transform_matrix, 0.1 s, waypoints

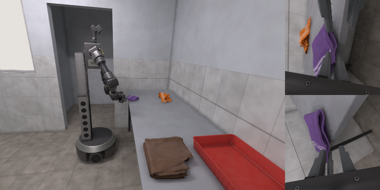R 406 -117 27, 59 66 -46, -31 -34 -89, 30. L 427 -44 23, 88 -24 -41, -39 11 -91, 9. Base. Camera 186 -1798 638, 25 92 -30, 97 -24 4
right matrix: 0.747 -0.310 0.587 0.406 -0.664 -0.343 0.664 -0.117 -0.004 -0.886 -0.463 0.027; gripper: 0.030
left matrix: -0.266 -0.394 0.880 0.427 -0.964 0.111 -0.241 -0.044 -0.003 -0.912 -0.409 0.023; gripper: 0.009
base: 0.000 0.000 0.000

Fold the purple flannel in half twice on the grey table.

right matrix: 0.746 -0.310 0.589 0.411 -0.666 -0.345 0.662 -0.107 -0.002 -0.886 -0.464 0.023
left matrix: -0.270 -0.392 0.880 0.427 -0.963 0.110 -0.246 -0.044 0.000 -0.914 -0.407 0.023; gripper: 0.006
base: 0.001 0.000 0.000
